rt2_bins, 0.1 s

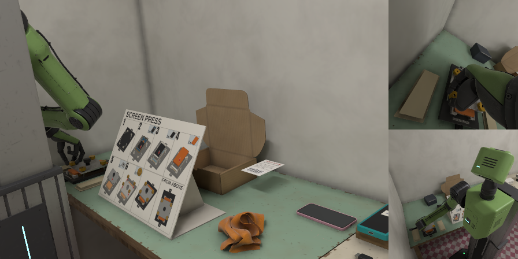R 291 -409 50, 2 6 -100, -36 -93 -7, 12, tips 12 32 124, 25 52 124, 6 65 125, -10 42 57. Base. Camera -1096 345 528, 66 -70 -26, -74 -66 -10

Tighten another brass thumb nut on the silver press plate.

0 128 128 128 126 130 117 255 128 128 128 128 128 128 128 128 128 128 128 128 128 128 128
